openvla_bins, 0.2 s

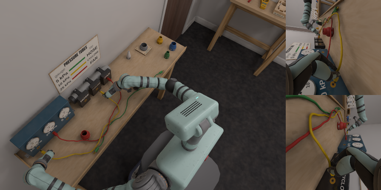R -250 -3 1326, -58 5 82, -58 68 -45, 0, tips 11 31 105, 13 46 106, 5 38 53. L -530 330 1104, -56 10 82, -55 70 -46, 0, tips 13 -32 104, 13 -47 105, 5 -38 52. Base. Camera 1214, 9 -50 -86

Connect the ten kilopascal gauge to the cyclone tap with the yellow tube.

128 128 128 128 128 128 0 128 128 128 128 128 128 128 128 128 128 128 128 128 128 128 0 128 128 128 128 129 128 128 128 128 128 128 128
